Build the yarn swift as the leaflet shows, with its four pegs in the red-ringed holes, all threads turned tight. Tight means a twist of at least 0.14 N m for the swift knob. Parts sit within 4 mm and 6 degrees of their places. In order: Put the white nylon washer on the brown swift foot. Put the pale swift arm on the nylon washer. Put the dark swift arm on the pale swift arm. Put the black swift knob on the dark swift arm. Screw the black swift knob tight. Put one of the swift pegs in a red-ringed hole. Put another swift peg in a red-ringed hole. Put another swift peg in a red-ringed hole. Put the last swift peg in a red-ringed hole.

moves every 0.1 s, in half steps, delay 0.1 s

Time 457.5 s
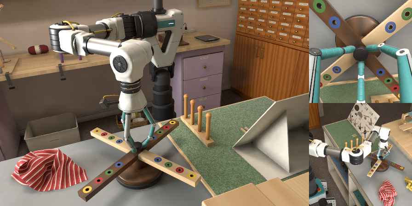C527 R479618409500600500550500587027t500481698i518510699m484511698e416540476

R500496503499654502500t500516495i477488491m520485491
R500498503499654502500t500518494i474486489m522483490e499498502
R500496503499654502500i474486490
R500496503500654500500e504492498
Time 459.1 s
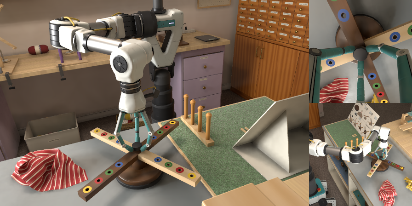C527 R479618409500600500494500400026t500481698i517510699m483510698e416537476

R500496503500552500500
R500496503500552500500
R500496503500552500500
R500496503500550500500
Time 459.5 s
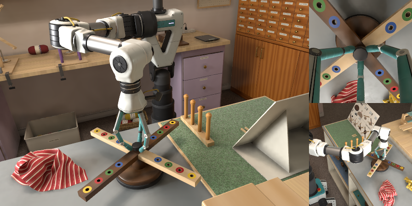C527 R479618409500600500466500406026t500481698i517510699m483510698e416537476

R502496504500556500500e504494498
R502496504499582502500
R502496504499612502500
R502496504499636502500
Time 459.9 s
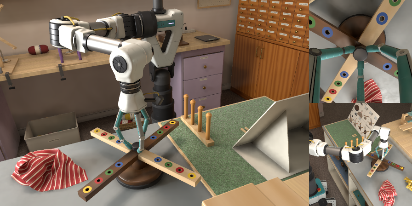C527 R479618409500600500435500424026t500481698i517510699m483510698e416536476

R502496504500648500500e504494498
R503498503500652500500
R503496503500646500500i476485490m522482490
R503496503499608502500
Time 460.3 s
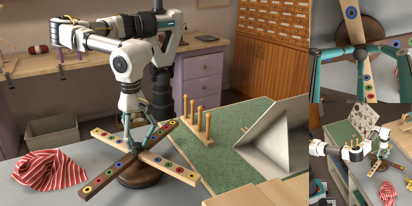C527 R479618409500600501400500493026t500481698i517510699m483510698e416535476

hold
hold
R503496503498510499500
hold
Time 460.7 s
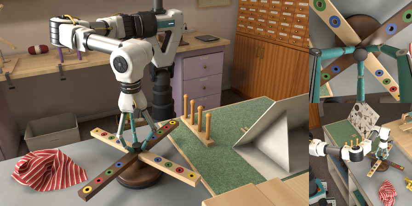C527 R479618409499600501404499529026t500481698i517510699m483510698e417535476

hold
hold
R503496503500498500500t500513496i482489493m517486493
R503496503500494500500t500504499i494496498m506495498
R503496503500486500500t500499500i501500500m499500500
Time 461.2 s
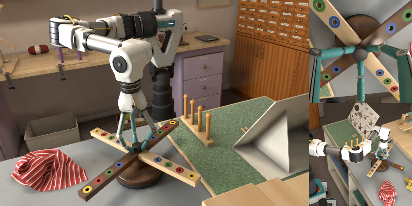C527 R479618409500600500404500530027t500480698i517510699m483510698e416535476

R503496503500472500500t500499500i501501500m499501500e504496498
R502498501500434500500t500498500i501500500m499501500
R500498503500396500500t500498500i502500500m499501500
R500498503500368500500t500496500i503500500m497502500
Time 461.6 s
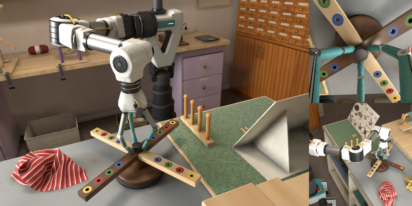C527 R479618409500600500401500515031t500479698i519512699m481512699e417535476

R500498503500356500500t500498500m498501500e497510500
R500496503500350500500
R499498504500348500500t500499500i501501500m499500500
R500498503500346500500t500498501i502501500m498501500e497510500
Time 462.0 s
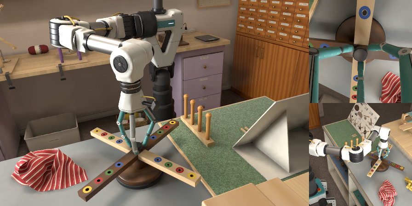C527 R479618409500600500417500444037t500476698i522512699m479513699e416536476

R500498503501346498500t500497501i502502500
R500496503500346500500e501502498
R500496503500348500500m499500500
R500496503500348500500t500499500
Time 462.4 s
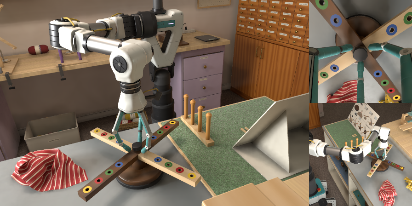C527 R479618409500600500497500400042t500473699i524514699m477514699e416537476

R500496503500346500500
R502498501500346500500e501508498
R503498503500346500500
R503498503500346500500
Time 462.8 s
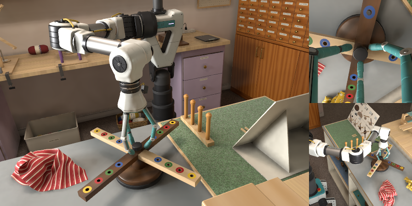C527 R479618409500600500565500424043t500472699i524514699m476514699e415538476

R502498504500346500500e501506498
R500496503500346500500
R500496503500348500500
R500496503500348500500e501506498
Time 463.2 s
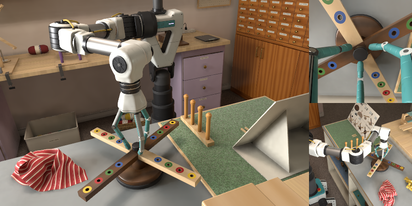C527 R479618409500600500600500508043t500472699i524514699m476514699e415539476

R500498503500346500500
R502498504500346500500
R503496503500346500500e505504497
R503498503500346500500
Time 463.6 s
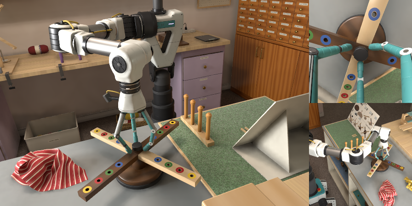C527 R479618409500600500569500573043t500472699i524514699m476514699e415540476

R503496503500354500500
R502498504500394500500
R500496503500438500500
hold
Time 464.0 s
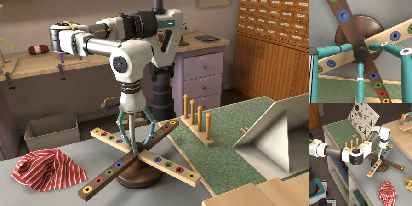C527 R479618409500600501494499600043t500472699i524514699m476514699e416541476

hold
hold
hold
R500498503498502499500t500502500i498499500m501499500
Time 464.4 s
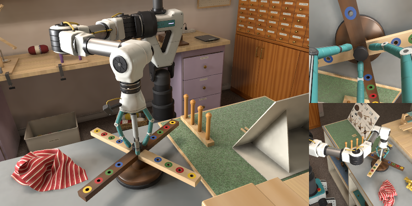C527 R479618409500600501486499599043t500472699i524514699m476514699e416541476

R500498503498504499500t500508500i493496500m506497500
R502498504500510500500t500511500i490494500m509495500
R503496503499520502500t500504499i495497499m506497499e504494498
R503498503499558502500t500510496i487492495m514492495
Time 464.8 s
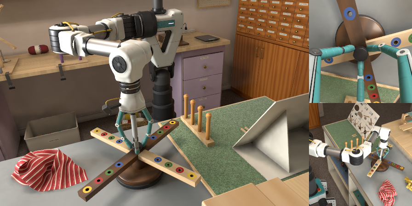C527 R479618409500600500491500600030t500479700i518510700m482511699e415541476

R502498504499600502500t500517493i478488490m522487490
R500496503500632500500t500519494i475488490m522485491e500498500
R500496503500646500500t500514496i479492493m517487493
R502496501500652500500t500511497i483495495m513489495e503492500
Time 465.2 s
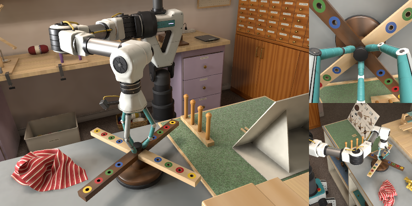C527 R479619409500600500550500587026t500481698i518508698m484511698e415540476

R503496503500654500500
R503496503499654502500t500513496i480493493m516487493
R503496503499654502500t500512497i481493494m515488494e503494500
R503496503499654502500t500514496i478492492m517486493
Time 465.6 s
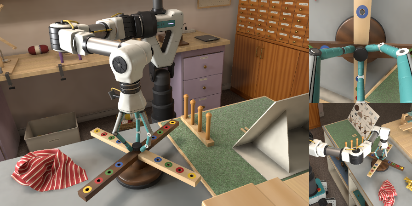C527 R479619409500600500595500531027t500480698i518509698m483511698e416539476

R502496501500654500500t500516495i476491491m520485492
R502496501500656500500t500517494i475491490m521484491e504496498
R502496501500656500500i475491491
R502496501499656502500
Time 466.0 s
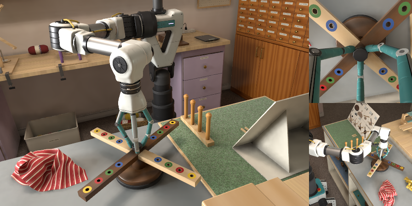C527 R479619409500600501580501440026t500480698i517509698m483510698e416538476

R502496501499654502500e499498502
R500496500499654502500
R500496500499650502500e503492500
R499496502499624502500
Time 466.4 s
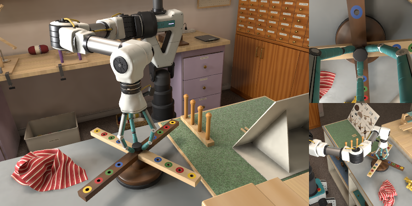C527 R479619409500600501519501402026t500480698i517509698m482509698e416538476

R500496503500594500500
R500496503498570499500
R500496503500558500500
R500496503500554500500
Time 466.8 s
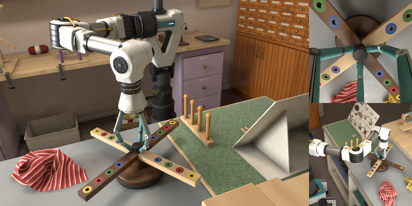C527 R479619409500600500464500407026t500480698i516509698m482509698e416537476

R500496503500556500500
R500496503499582502500e503492500
R500496503499612502500
R500496503499636502500
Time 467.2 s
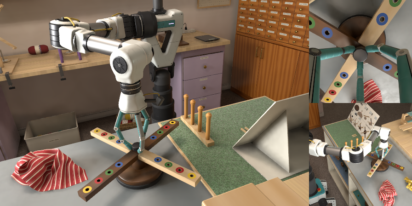C527 R479619409500600500429500430026t500480698i516509698m482509698e416536476

R500496503500648500500e503492500
R499496504500652500500
R500496503500646500500
R502496504499608502500
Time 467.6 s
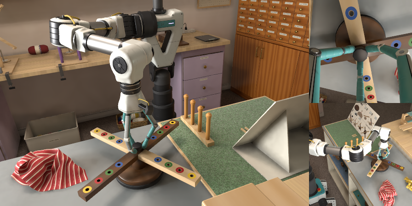C527 R479619409500600501400500503026t500480698i516509698m482509698e416535476

Rt500517495i476492491m523485490
R502496504
R502496504500510500500
hold
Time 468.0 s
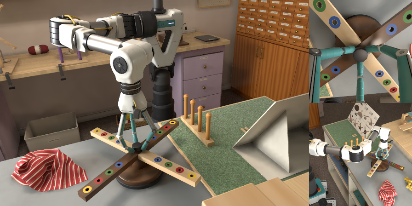C527 R479619409500600500404499529026t500480698i516509698m482509698e417535476

hold
hold
R502496504500498500500t500512497i482493494m518489493
R502496504500496500500t500504499i494498498m506496498
R502496504500488500500t500499500i501500500m499500500
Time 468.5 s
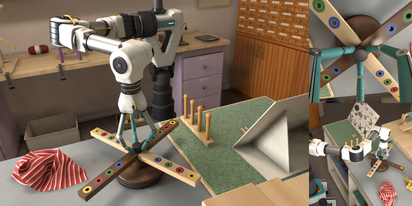C527 R479619409500600501404500529027t500480698i516509698m482510698e417535476

R502496504500472500500t500499500i501501500m499501500
R500496503498434499500t500498500i501501500m498501500e501500498
R500496503498396499500t500498500i501501500m498501500
R500496503498368499500t500497500i502501500m498501500
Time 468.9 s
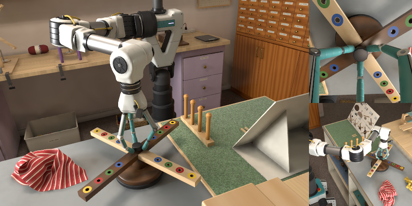C527 R479619409500600501400500508032t500478698i518511699m480511699e416535476

R500496503500356500500t500499500
R500498503500350500500e503508497
R500498503500348500500t500499500i503501500m499501500
R502496504500348500500t500498501m498502501
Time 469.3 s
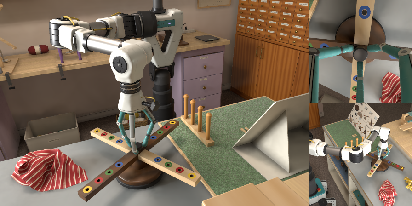C527 R479619409500600500417500444035t500476698i520512699m478512699e416536476

R502496504500346500500t500497501i503501501
R500498503500346500500i502501501e503506497
R500498503500346500500
R502496501500348500500t500499500
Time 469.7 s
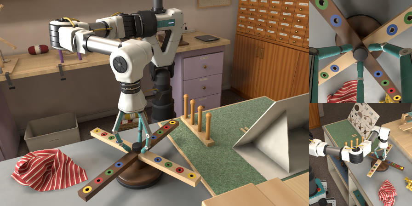C527 R479619409500600500496500400041t500473699i524514699m476513700e416537476

R500496503500348500500
R500498503500348500500e504510495
R500498503500346500500
R503498503500346500500e505502497
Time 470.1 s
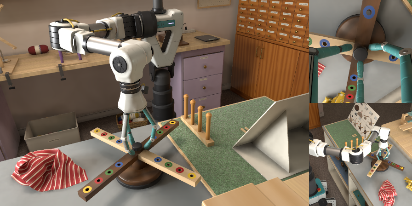C527 R479619409500600500564500423042t500472699i524514700m476513700e415539476

R503496503500346500500
R503496503500346500500
R502498504500346500500
R500498503500346500500e503506497
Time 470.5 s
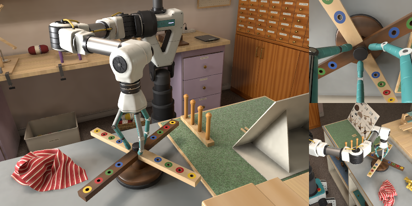C527 R479618409500600500600500507042t500472699i524514700m476513700e416540476

R500496503500348500500
R500496503500348500500
R502496504500348500500e501506498
R502498504500346500500
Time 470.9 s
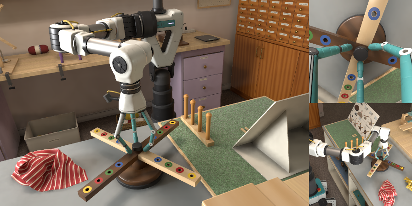C527 R479619409500600500562500579042t500472699i524514700m476513700e415540476

R503496503500354500500
R503496503500392500500
hold
R500498503
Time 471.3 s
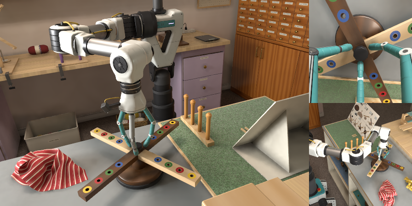C527 R479618409500600501494499600042t500472699i524514700m476513700e416541476

Re499498502
hold
hold
hold
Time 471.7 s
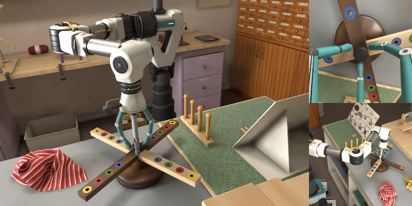C527 R479619409500600500488500599042t500472699i524514700m476513700e416541476

Rt500502500i498499500m503499500
R500496503500502500500t500508500i493496500m508496500
R500496503500508500500t500503501i499499500m501499500
R500496503500522500500t500506499i492495498m508495498
